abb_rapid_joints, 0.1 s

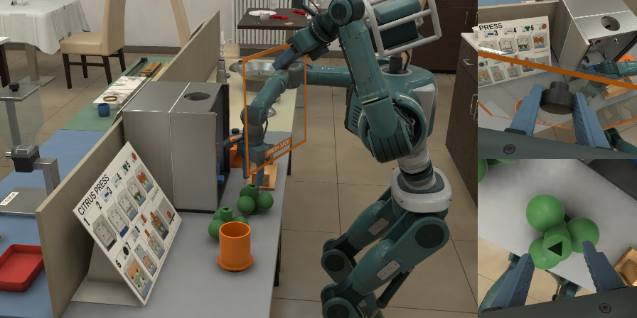R joints 97 -8 -103 69 -78 79 32, 445 118 876, 0 0 -100, 70 -72 0, 57. L joints 150 76 -82 92 -64 105 4, 343 388 1325, 65 -36 -67, -48 -88 -1, 35. Torso joints 332. Base. Camera 265 1733 1685, 13 -90 -41, -99 -13 -1
T_ROB_R: MoveAbsJ [96.7,-8.4,-103.5,69.1,-78.5,78.8,31.6], vmax, fine, tool0;
T_ROB_R: g_MoveTo 57.5;
T_ROB_L: MoveAbsJ [150.1,75.7,-82.5,91.8,-64.5,105.0,3.5], vmax, fine, tool0;
T_ROB_L: g_MoveTo 35.1;
Set_torso [331.9];
Set_base [0.0,0.0,0.0];

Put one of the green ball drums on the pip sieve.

T_ROB_R: MoveAbsJ [95.3,-8.5,-104.5,69.1,-79.5,77.6,31.2], vmax, fine, tool0;
T_ROB_L: MoveAbsJ [150.2,75.7,-82.4,91.8,-64.5,105.0,3.6], vmax, fine, tool0;
T_ROB_L: g_MoveTo 0.0;
Set_base [-0.1,-0.1,0.0];
